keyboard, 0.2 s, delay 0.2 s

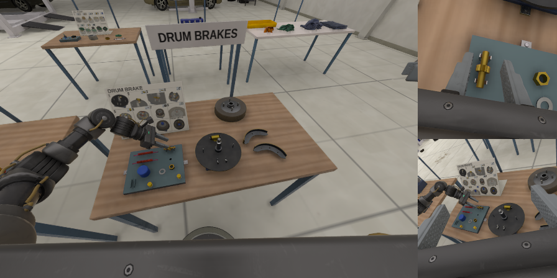R 335 104 225, -67 29 69, 74 23 63, 110. L -223 576 439, 68 72 14, 20 0 -98, 38. Base. Head -1 51. Camera 644, 0 78 63, 100 0 0

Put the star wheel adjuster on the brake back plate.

L> d1 f3 w1
